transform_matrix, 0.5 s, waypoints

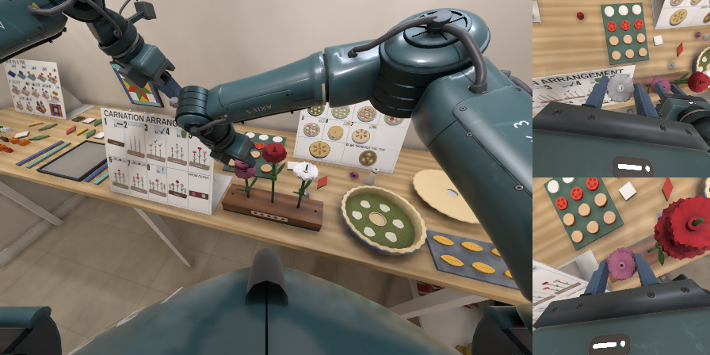R 487 63 215, 43 -25 -87, -50 -87 0, 46. L 557 215 354, 41 -28 -87, -57 -82 0, 46. Base. Head 0 46. Camera 110 0 534, 70 0 -72, 0 -100 0
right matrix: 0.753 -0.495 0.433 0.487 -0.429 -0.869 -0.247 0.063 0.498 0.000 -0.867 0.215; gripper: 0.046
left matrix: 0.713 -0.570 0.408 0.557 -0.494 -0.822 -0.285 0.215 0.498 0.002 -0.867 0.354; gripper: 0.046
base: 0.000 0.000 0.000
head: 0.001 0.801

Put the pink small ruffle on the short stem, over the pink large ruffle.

right matrix: 0.752 -0.494 0.436 0.491 -0.427 -0.869 -0.248 0.062 0.501 0.000 -0.865 0.205; gripper: 0.038
left matrix: 0.713 -0.570 0.408 0.557 -0.493 -0.822 -0.285 0.215 0.498 0.002 -0.867 0.354; gripper: 0.040
